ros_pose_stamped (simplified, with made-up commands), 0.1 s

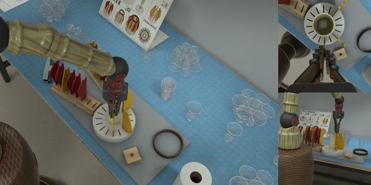R 560 -32 1074, -1 1 -100, 89 -45 -1, 3. Base. Camera 293 -598 2096, 32 49 -81, 90 -44 9
pose: {position: {x: 0.5596, y: -0.0317, z: 1.0739}, orientation: {x: -0.851, y: -0.525, z: 0.001, w: 0.004}}
gripper: {position: 0.0030}
base: {forward: 0.0000, left: 0.0000, turn_left: 0.000}

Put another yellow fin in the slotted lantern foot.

pose: {position: {x: 0.5602, y: -0.0331, z: 1.0704}, orientation: {x: -0.851, y: -0.525, z: 0.001, w: 0.004}}
gripper: {position: 0.0000}
